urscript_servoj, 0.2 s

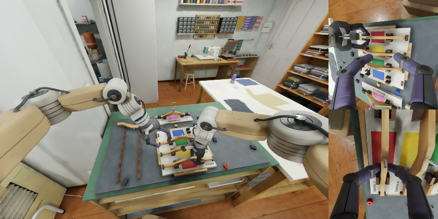R joints 86 -1 -112 65 -66 4 139, 425 -81 77, 3 2 -100, 94 34 3, 8, tips 0 -12 146, 0 13 147. L joints 83 31 -82 98 -66 7 87, 401 84 213, 0 -52 -85, -34 80 -49, 41, tips 0 29 146, 0 -28 147. Torso joints 635. Base. Head 11 38. Camera 101 18 657, 77 15 -62, 19 -98 0
servoj([1.4933, -0.0251, -1.9504, 1.1402, -1.1603, 0.0623, 2.4270]) # right
rq_move(238) # right
set_thumb([0.000, -0.012, 0.146]) # right
set_index([0.000, 0.013, 0.147]) # right
servoj([1.4509, 0.5495, -1.4266, 1.7170, -1.1587, 0.1252, 1.5219]) # left
rq_move(173) # left
set_thumb([0.000, 0.029, 0.146]) # left
set_index([0.000, -0.028, 0.147]) # left
set_torso([0.635])
set_base([0.000, 0.000, 0.0000])
set_head([0.1935, 0.6709])

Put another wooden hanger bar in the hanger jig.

servoj([1.4906, -0.0268, -1.9521, 1.1375, -1.1585, 0.0618, 2.4261]) # right
rq_move(218) # right
set_thumb([0.000, -0.019, 0.146]) # right
set_index([0.000, 0.019, 0.147]) # right
servoj([1.4512, 0.5498, -1.4262, 1.7183, -1.1589, 0.1250, 1.5227]) # left
rq_move(171) # left
set_index([0.000, -0.029, 0.147]) # left
set_base([0.000, 0.000, 0.0003])
